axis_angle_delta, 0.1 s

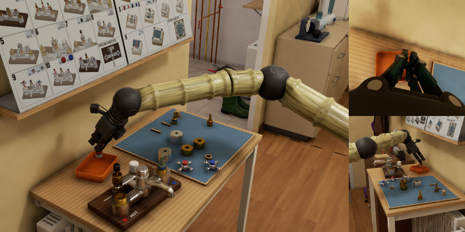R 1062 -226 97, 54 -20 -82, -35 -94 0, 7. Base. Camera 577 797 781, 19 -87 -46, -97 -23 3

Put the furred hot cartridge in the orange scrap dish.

position: 0.0 0.1 -0.7; rotation: 0.03 -0.59 -0.80 0.1; gripper: 0.0
base: 0.0 0.0 0.0
